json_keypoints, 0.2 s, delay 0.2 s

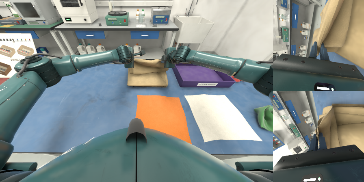R 681 -184 137, 79 15 -60, -61 -1 -79, 7. L 679 27 141, 79 -16 -59, -60 0 -80, 10. Base. Head 0 49. Camera 108 0 472, 66 0 -75, 0 -100 0
{"right": {"points": [587.1, -201.3, 209.1, 689.7, -183.5, 147.8, 673.1, -183.7, 126.2]}, "left": {"points": [584.4, 46.4, 212.4, 669.7, 26.8, 128.9, 688.0, 26.8, 153.2]}, "base": [0.0, 0.0, 0.000], "head": [-0.001, 0.851]}

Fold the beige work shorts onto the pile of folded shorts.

{"right": {"points": [562.8, -202.1, 185.8, 663.4, -184.3, 121.8, 648.1, -184.5, 102.4]}, "left": {"points": [561.4, 46.7, 190.0, 646.1, 27.0, 106.3, 662.5, 27.0, 127.0]}, "base": [-0.1, 0.2, 0.000], "head": [-0.004, 0.851]}
